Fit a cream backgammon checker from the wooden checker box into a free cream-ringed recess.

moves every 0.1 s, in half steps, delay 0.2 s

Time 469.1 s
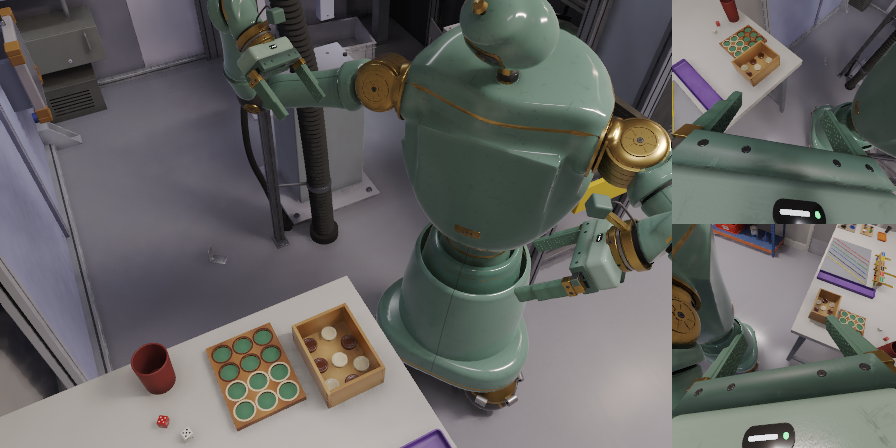C548 R485659466558558443447473419110e454692527 L569672381431566528548514587110e659686372

hold
R503502490502504500500
R507506474504510500500
R509512451508520498500
R511518433512528495500 L502498502
R512522421514532495500
R512524419514534495500
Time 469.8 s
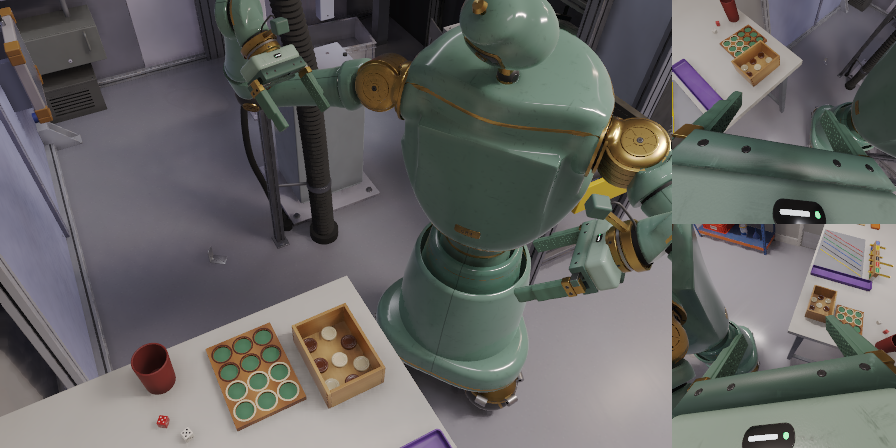C548 R487662456551561440437479426110e452689526 L569672381431566528548514587110e659686372

R510522429510532497500
R507518446508526498500
R504514458506520498500
R502512458506520498500e533354558
R505516446508526498500e550310543
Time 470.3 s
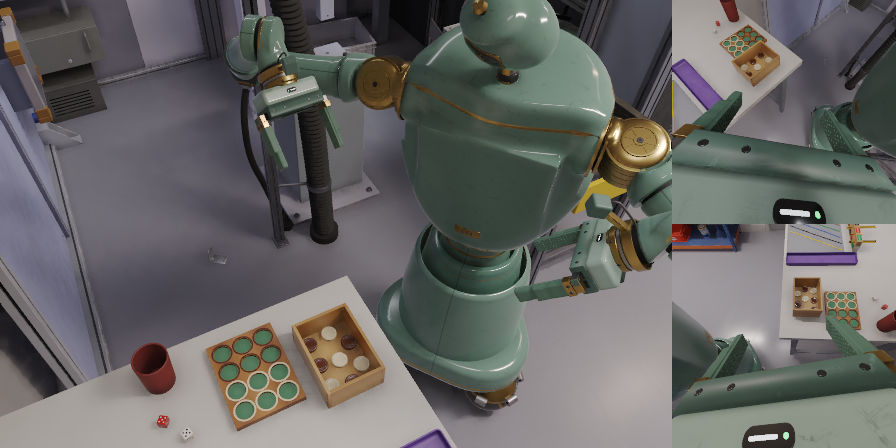C548 R490668438537567436420489442110e452671531 L569672381431566528548514587110e659686372

R510522431512532497500e545320486
R512528425512534495500e535360444
R510530427512534495500 L498500498
R511530433512534495500
R511528435512534495500
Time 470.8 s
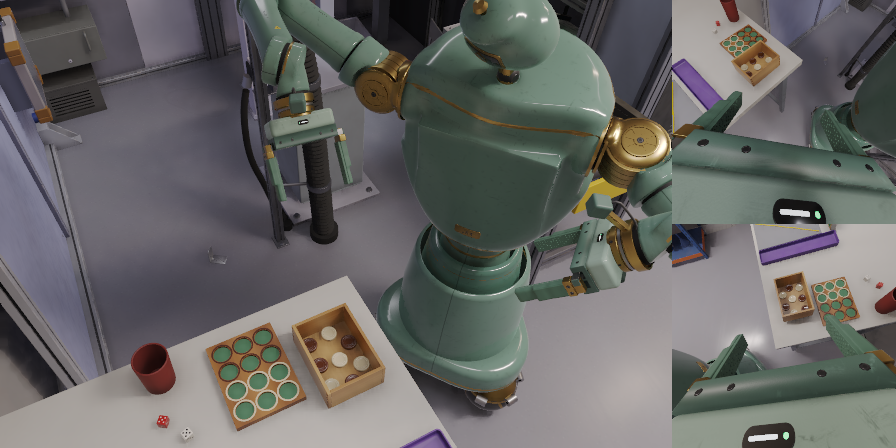C548 R492674421521575437406497466110e463627526 L569672381431567528548514587110e659686372

R511530437512534495500e541430402
R513534439512534495485e531452400
R511534441512534495500e523472401
R511534443514534495481e519486401
R513536447514534495500e497514404
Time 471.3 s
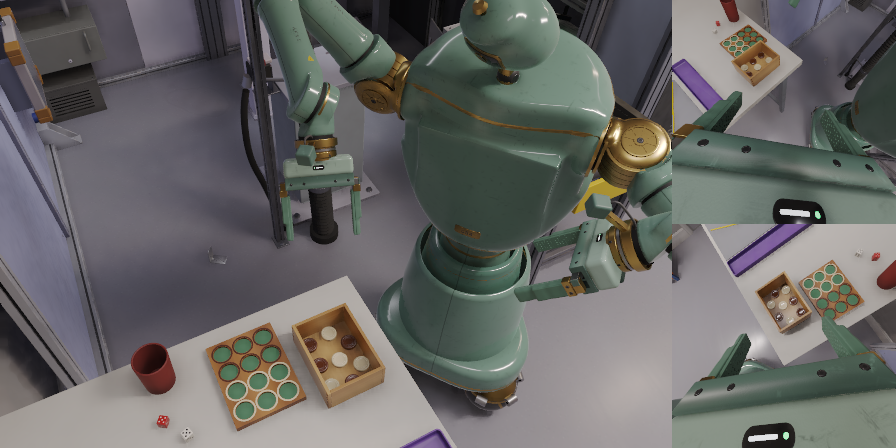C548 R495683405504582443400504498095e473610499 L568672381431567528548514587110e659686372

R515538447514534495486e473546405
R513538449514534495500e459572406
R511540451514532495485e455592408
R510532461510528497500e462592424
R509526472508520498500e471586441 L502500502
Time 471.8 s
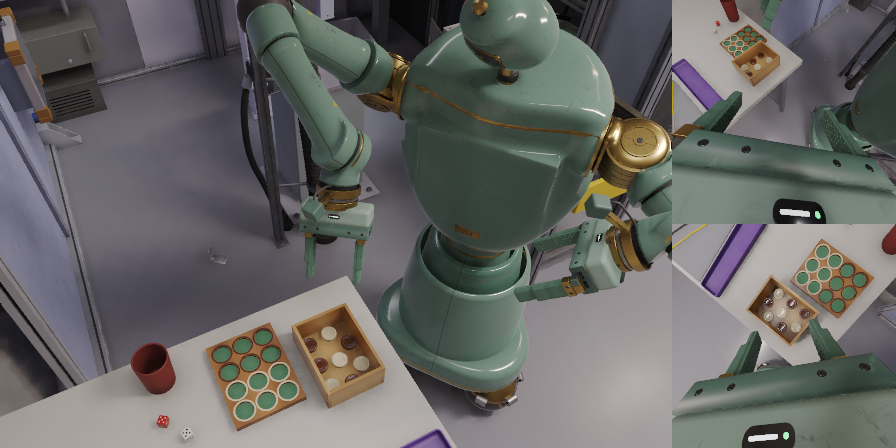C548 R498693391492590457405506530052e467624474 L568672381431567528548514587110e659686372

R511522477506516500500e473602443
R509520480506516498486e473634443
R501514488504512498500e480608465
Re491546490
R500498502498500500500
